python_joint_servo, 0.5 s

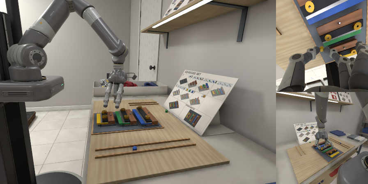R joints -58 33 -61 126 26 51 67, 474 35 96, -1 -4 -100, -33 -94 4, 11, tips 0 -19 176, 30 111 168, 0 15 178, -30 110 168. Torso joints 734. Base. Camera 448 -776 341, 16 96 -23, 99 -16 4
arm.servo_j([-1.018, 0.581, -1.057, 2.204, 0.458, 0.894, 1.166])
arm.gripper.move(0.011)
arm.move_thumb(0.000, -0.019, 0.176)
arm.move_index(0.030, 0.111, 0.168)
arm.move_middle(0.000, 0.015, 0.178)
arm.move_ring(-0.030, 0.110, 0.168)
torso.move(0.734)
base.move(0.000, 0.000, 0.000)

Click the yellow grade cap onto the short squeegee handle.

arm.servo_j([-0.783, 0.437, -0.976, 2.334, 0.380, 0.712, 0.694])
arm.gripper.move(0.000)
arm.move_thumb(0.000, -0.016, 0.175)
arm.move_index(0.030, 0.110, 0.168)
arm.move_middle(0.000, 0.010, 0.177)
